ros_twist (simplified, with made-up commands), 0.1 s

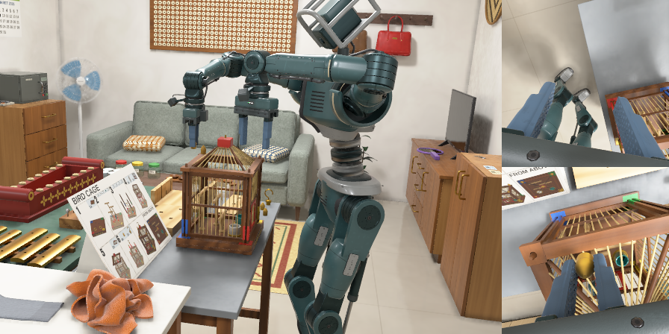R 511 -74 350, -1 0 -100, -39 -92 1, 19. L 399 330 432, 0 0 -100, 64 -76 0, 64. Base. Camera 714 1606 689, -23 -94 -24, -97 22 5

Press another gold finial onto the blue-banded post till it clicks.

right_twist: {linear: {x: 0.084, y: 0.169, z: -0.061}, angular: {x: 0.00, y: 0.00, z: 0.00}}
right_gripper: {position: 0.000}
left_twist: {linear: {x: 0.000, y: 0.000, z: 0.000}, angular: {x: 0.00, y: 0.00, z: 0.00}}
left_gripper: {position: 0.064}
cmd_vel: {linear: {x: 0.000, y: 0.000}, angular: {z: 0.00}}
